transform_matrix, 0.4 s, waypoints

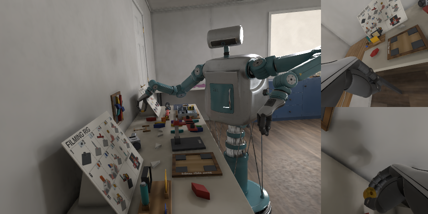R 451 -550 113, 0 -1 -100, 69 -73 0, 23, tips 15 27 124, 24 66 126, 6 65 125. L 407 482 154, 0 1 -100, -100 -1 0, 0, tips 14 -44 124, 24 -51 125, 6 -53 125. Base. Camera 1180 965 454, -50 -84 -19, -85 52 -8
right matrix: 0.727 0.687 -0.002 0.451 0.687 -0.727 -0.009 -0.550 -0.008 0.005 -1.000 0.113; gripper: 0.023; thumb: 0.015 0.027 0.124; index: 0.024 0.066 0.126; middle: 0.006 0.065 0.125
left matrix: 0.006 -1.000 0.002 0.407 -1.000 -0.006 0.005 0.482 -0.005 -0.002 -1.000 0.154; gripper: 0.000; thumb: 0.014 -0.044 0.124; index: 0.024 -0.051 0.125; middle: 0.006 -0.053 0.125
base: 0.000 0.000 0.000

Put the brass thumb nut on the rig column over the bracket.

right matrix: 0.387 0.922 -0.001 0.453 0.922 -0.387 -0.007 -0.474 -0.007 0.002 -1.000 0.163; gripper: 0.008; thumb: 0.018 0.054 0.114; index: 0.021 0.049 0.121; middle: 0.006 0.053 0.120
left thumb: 0.015 -0.047 0.123; index: 0.024 -0.048 0.125; middle: 0.006 -0.051 0.125
base: 0.000 0.001 -0.001
